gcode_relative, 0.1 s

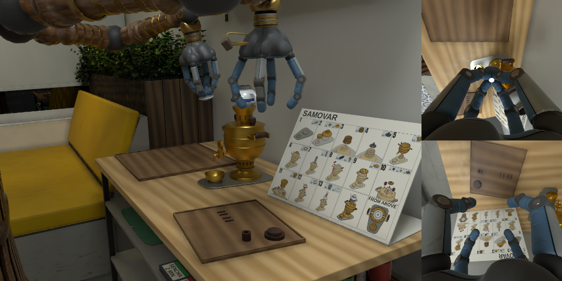R 605 -346 327, 0 0 -100, 71 70 0, 100, tips 0 -60 179, 60 0 179, 0 60 179, -60 0 179. L 670 130 315, 19 0 -98, 70 70 14, 10, tips 0 15 178, 15 0 178, 0 -15 178, -15 0 178. Base. Camera 38 -1150 451, 44 87 -22, 89 -46 -4

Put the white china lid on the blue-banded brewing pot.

T1 G91 G1 X0.0 Y0.0 Z0.0 A0.0 B0.0 C0.0 S100.4
T2 G91 G1 X11.0 Y-14.8 Z12.8 A0.0 B-0.6 C0.0 S0.0
